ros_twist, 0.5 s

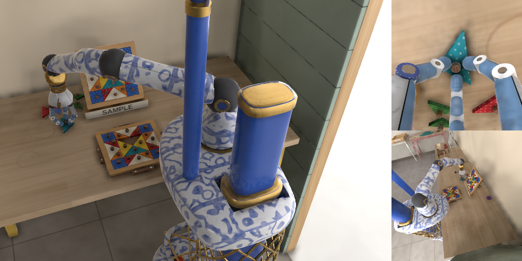R 485 446 25, -2 0 -100, 68 73 -2, 20, tips 0 -18 146, 15 9 147, -17 9 146. Base. Camera -840 502 1107, 68 -31 -67, -39 -92 4

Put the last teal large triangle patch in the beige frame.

twist: {linear: {x: 0.000, y: 0.000, z: 0.000}, angular: {x: 0.00, y: 0.00, z: 0.00}}
gripper: {position: 0.005}
thumb: {thumb_x: 0.000, thumb_y: 0.012, thumb_z: 0.000}
index: {index_x: -0.013, index_y: -0.007, index_z: 0.000}
middle: {middle_x: 0.013, middle_y: -0.006, middle_z: 0.000}
cmd_vel: {linear: {x: 0.000, y: 0.000}, angular: {z: 0.000}}
